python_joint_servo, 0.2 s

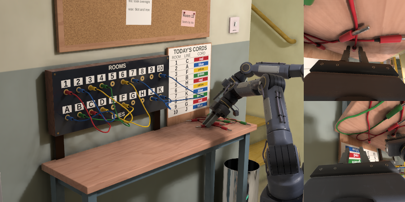R joints 20 35 38 69 -14 50 -38, 650 -154 96, 49 50 -71, -72 70 0, 31. L joints -56 62 -36 62 -31 80 102, 568 27 17, 32 63 -71, -89 45 1, 26. Torso joints 254. Base. Camera -692 1628 630, 70 -68 -24, -70 -72 0
right.servo_j([0.347, 0.603, 0.668, 1.212, -0.252, 0.879, -0.666])
right.gripper.move(0.031)
left.servo_j([-0.970, 1.079, -0.630, 1.082, -0.540, 1.389, 1.773])
left.gripper.move(0.026)
torso.move(0.254)
base.move(0.000, 0.000, 0.000)

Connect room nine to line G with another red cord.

left.gripper.move(0.000)
